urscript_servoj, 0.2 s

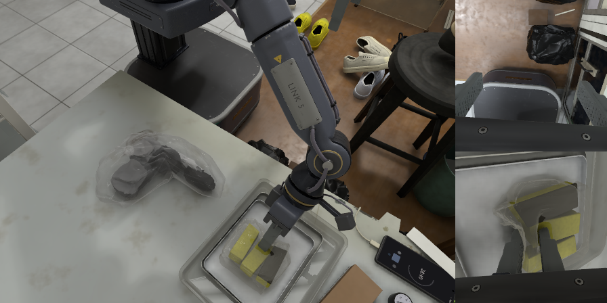R joints 15 77 -17 45 -45 53 16, 603 -497 42, -6 -54 -84, -9 -83 55, 18. L joints -36 52 -7 78 -14 62 39, 493 -45 264, 0 0 -100, 0 -100 0, 110. Torso joints 283. Camera 620 -685 640, -29 44 -85, 82 57 2
servoj([0.2599, 1.3507, -0.3035, 0.7861, -0.7800, 0.9323, 0.2792]) # right
rq_move(214) # right
servoj([-0.6247, 0.9005, -0.1151, 1.3531, -0.2362, 1.0876, 0.6756]) # left
rq_move(0) # left
set_torso([0.283])

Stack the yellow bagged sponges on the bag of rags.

servoj([0.2470, 1.3078, -0.3044, 0.8231, -0.7778, 0.9381, 0.2724]) # right
rq_move(223) # right
